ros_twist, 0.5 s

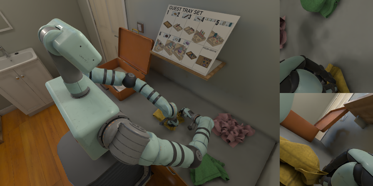R 508 -165 43, -1 53 -85, 40 78 48, 0, tips 14 41 102, 17 50 106, 4 37 100. L 385 -161 43, 0 47 -88, -48 77 42, 0, tips 17 -36 103, 21 -47 106, 5 -44 104. Base. Camera -28 -403 836, 43 55 -72, 74 -67 -7

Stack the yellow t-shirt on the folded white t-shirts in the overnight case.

right_twist: {linear: {x: 0.000, y: -0.002, z: 0.000}, angular: {x: 0.00, y: 0.00, z: 0.00}}
right_gripper: {position: 0.011}
right_thumb: {thumb_x: 0.000, thumb_y: -0.017, thumb_z: 0.002}
right_index: {index_x: 0.001, index_y: 0.013, index_z: 0.001}
right_middle: {middle_x: -0.002, middle_y: 0.010, middle_z: 0.001}
left_twist: {linear: {x: 0.000, y: -0.002, z: 0.001}, angular: {x: 0.00, y: 0.00, z: 0.00}}
left_gripper: {position: 0.010}
left_thumb: {thumb_x: -0.001, thumb_y: 0.015, thumb_z: 0.002}
left_index: {index_x: 0.000, index_y: -0.013, index_z: 0.001}
left_middle: {middle_x: -0.001, middle_y: -0.011, middle_z: 0.001}
cmd_vel: {linear: {x: 0.000, y: 0.000}, angular: {z: 0.000}}
